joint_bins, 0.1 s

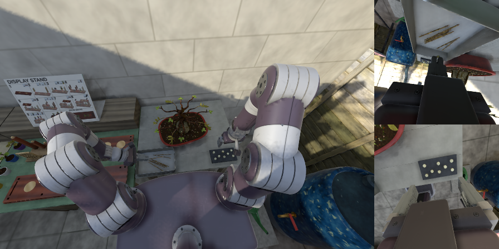R joints 21 4 41 125 -6 2 -14, 302 -282 205, 13 -5 -99, -1 -100 5, 94. L joints 31 39 51 88 -121 -46 -174, 324 188 101, 3 -71 -70, 99 9 -6, 2. Torso joints 798. Base. Camera 11 -10 881, 55 -8 -83, -15 -99 0

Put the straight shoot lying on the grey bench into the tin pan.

128 128 128 128 128 128 128 255 127 134 127 124 129 130 132 0 128 128 128 128
